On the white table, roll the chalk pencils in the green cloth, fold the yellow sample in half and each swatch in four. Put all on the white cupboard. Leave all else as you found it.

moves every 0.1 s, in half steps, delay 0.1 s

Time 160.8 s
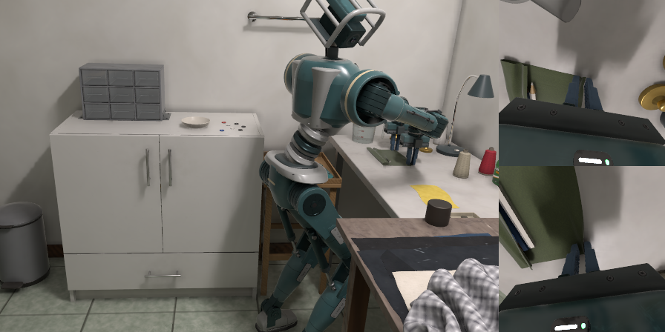C520 R678665711500600500600500507012e663600639 L675663761500600500600500508012e604589771

hold
R502504500498500500497 L498506500500500500497
hold
L500506502
hold
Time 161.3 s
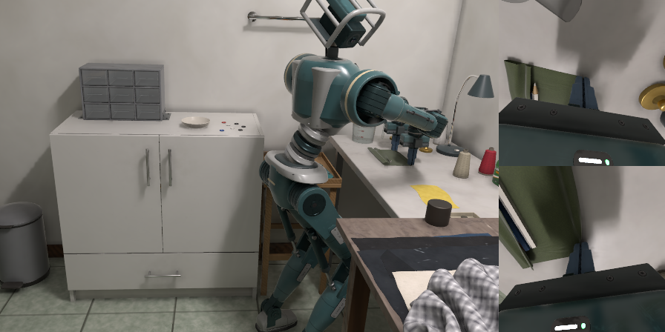C520 R679665711500600499600500507002e663600639 L675663761500600500600500508002e603589772

R502504498500500500497 L500506500500500500497
hold
hold
hold
R500500500 L498502502
R500496500 L498498502
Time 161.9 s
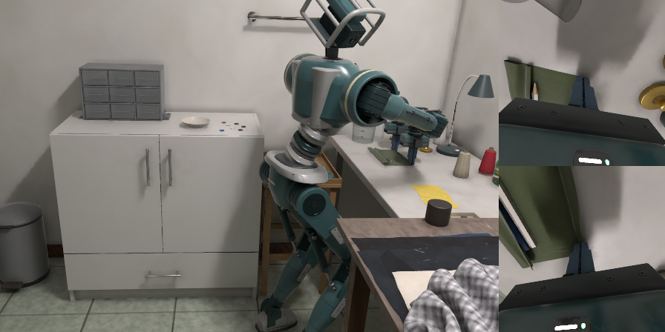C520 R679665711500600500600500507002e663600639 L675663761500600500600500507002e603589772

R498488500 L496490502
R498480498 L496480500
R496478498 L496478500
R494478499 L494478501
R494480501500500498500 L494480501500500498500
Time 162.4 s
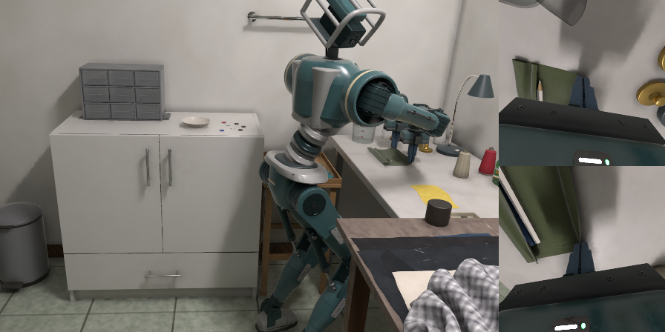C520 R678661711500600499600500507002e664599638 L673660761500600500600500507002e602588773

R494480499501500494500 L494478499499500494500
R492478499501502492500e509486493 L492478499499500492500
R490478499501500492500e509484495 L488478499501500494500
R488478499499500494500 L486478500501500494500
R488478497499500494500 L486478500499500494500
